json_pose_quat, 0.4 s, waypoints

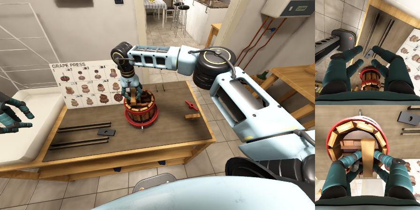R 535 12 1053, 1 1 -100, 12 99 1, 20, tips 19 -17 130, 19 19 131, -19 19 131, -19 -17 131. L 403 379 1152, 0 0 -100, 97 24 0, 20, tips 19 18 131, 19 -18 131, -19 -18 131, -19 17 131. Base. Camera 127 -16 1463, 60 -15 -79, -25 -97 0
{"right": {"position": [0.535, 0.012, 1.053], "rotation": [0.006, 0.061, 0.998, 0.005], "gripper": 0.020, "thumb": [0.019, -0.017, 0.130], "index": [0.019, 0.019, 0.131], "middle": [-0.019, 0.019, 0.131], "ring": [-0.019, -0.017, 0.131]}, "left": {"position": [0.403, 0.379, 1.152], "rotation": [0.002, 0.618, 0.786, 0.000], "gripper": 0.020, "thumb": [0.019, 0.018, 0.131], "index": [0.019, -0.018, 0.131], "middle": [-0.019, -0.018, 0.131], "ring": [-0.019, 0.017, 0.131]}, "base": [0.000, 0.000, 0.000]}

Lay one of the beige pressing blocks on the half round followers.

{"right": {"position": [0.534, 0.011, 1.035], "rotation": [0.006, 0.057, 0.998, 0.009], "gripper": 0.005, "thumb": [0.019, -0.003, 0.125], "index": [0.019, -0.005, 0.120], "middle": [-0.019, -0.005, 0.120], "ring": [-0.019, 0.006, 0.120]}, "left": {"position": [0.403, 0.380, 1.152], "middle": [-0.019, -0.017, 0.131], "ring": [-0.019, 0.018, 0.131]}}
